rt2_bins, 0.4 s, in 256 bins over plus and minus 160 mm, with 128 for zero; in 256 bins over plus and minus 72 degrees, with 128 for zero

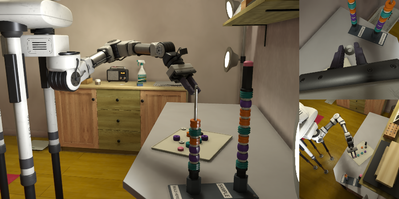R 760 -96 302, 46 -57 -68, -77 -63 0, 25. Base. Camera 583 -1172 499, 0 98 -21, 100 -1 -1

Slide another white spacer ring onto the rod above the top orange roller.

0 96 55 173 128 128 112 255 128 128 128
